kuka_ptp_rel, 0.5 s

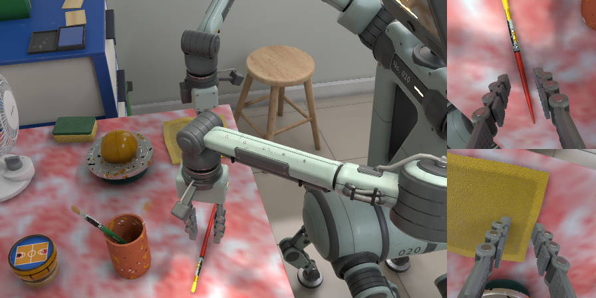R joints 121 26 -118 95 -63 76 -122, 546 -75 49, 0 0 -100, -2 100 0, 32. L joints 117 37 -116 90 -69 81 115, 587 183 42, 0 0 -100, 93 -37 0, 35. Torso joints 198. Camera 652 729 751, -14 -73 -67, -98 19 -1

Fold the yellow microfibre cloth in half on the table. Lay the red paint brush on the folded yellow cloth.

R: PTP_REL {A1 -1.83, A2 -0.71, A3 -0.56, A4 -0.27, A5 -1.38, A6 -1.67, A7 0.97}
L: PTP_REL {A1 -1.34, A2 0.21, A3 -0.46, A4 0.25, A5 -1.06, A6 -1.39, A7 0.05}
